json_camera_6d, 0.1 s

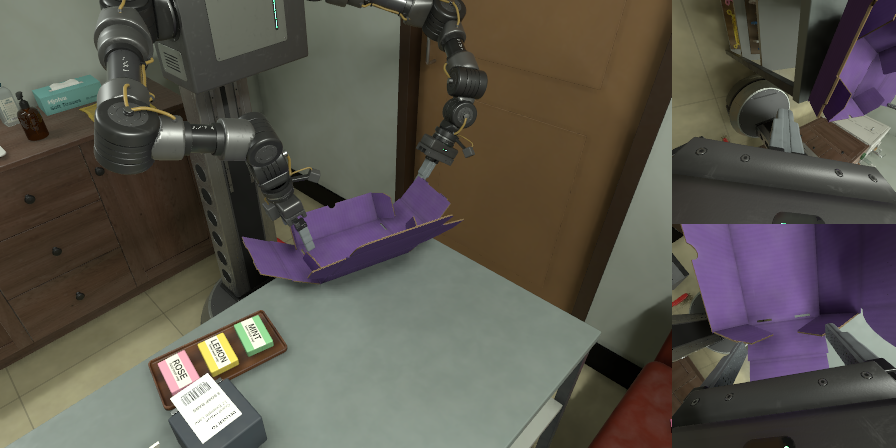R -90 18 1157, 26 70 67, 50 50 -71, 110. L 234 -122 1374, -46 84 28, -74 -19 -65, 0. Base. Camera 1609, -5 -79 -61
{"right": {"position": [-0.090, 0.018, 1.157], "rotation": [0.826, -0.518, 0.221, 0.501, 0.497, -0.709], "gripper": 0.110}, "left": {"position": [0.234, -0.122, 1.374], "rotation": [0.489, 0.509, -0.709, -0.740, -0.189, -0.646], "gripper": 0.000}, "base": [0.000, 0.000, 0.000]}

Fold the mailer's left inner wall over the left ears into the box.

{"right": {"position": [-0.093, 0.029, 1.165], "rotation": [0.864, -0.479, 0.157, 0.423, 0.520, -0.742], "gripper": 0.110}, "left": {"position": [0.240, -0.106, 1.334], "rotation": [0.419, 0.538, -0.731, -0.770, -0.216, -0.601], "gripper": 0.000}, "base": [0.000, 0.000, 0.000]}
